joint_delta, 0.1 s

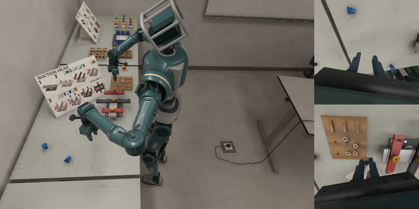R joints 75 43 -90 111 -105 84 38, 411 -153 974, 1 0 -100, -52 85 0, 15. L joints 112 94 -118 122 -94 86 -160, 321 412 1040, 0 0 -100, -16 -99 0, 34. Torso joints 505. Base. Camera -84 974 1970, 9 -69 -72, -97 -21 7

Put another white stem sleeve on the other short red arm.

R520401494476512518573496 L501500501500501501500500 B500500500
